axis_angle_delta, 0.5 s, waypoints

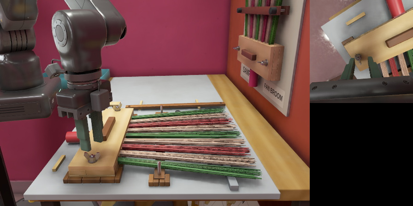R 339 -469 94, 0 0 -100, 56 83 0, 31. Base. Camera 406 -969 349, 13 93 -34, 99 -15 -4

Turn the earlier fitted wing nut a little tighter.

position: 1.1 5.4 0.6; rotation: 0.00 0.00 1.00 45.2
base: 0.0 0.0 0.0
